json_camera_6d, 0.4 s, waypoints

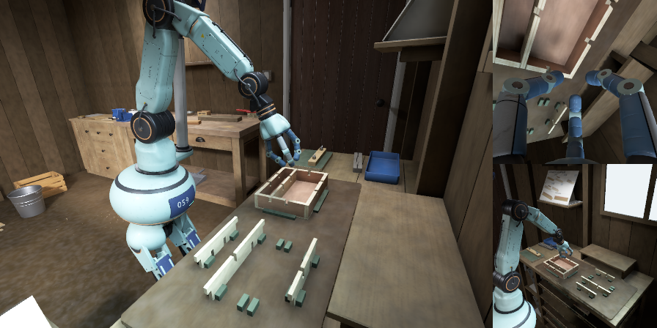R 134 -11 771, 45 88 17, 75 -27 -60, 33, tips 0 -25 147, 21 12 147, -21 13 147. Base. Camera 451, -5 -93 -36
{"arm": {"position": [0.134, -0.011, 0.771], "rotation": [0.479, -0.400, 0.781, 0.753, -0.270, -0.600], "gripper": 0.033, "thumb": [0.000, -0.025, 0.147], "index": [0.021, 0.012, 0.147], "middle": [-0.021, 0.013, 0.147]}, "base": [0.000, 0.000, 0.000]}

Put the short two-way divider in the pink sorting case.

{"arm": {"position": [0.127, 0.055, 0.620], "rotation": [0.517, -0.266, 0.814, 0.708, -0.401, -0.581], "gripper": 0.034, "thumb": [0.000, -0.025, 0.147], "index": [0.021, 0.012, 0.147], "middle": [-0.021, 0.013, 0.146]}, "base": [0.000, 0.000, 0.000]}
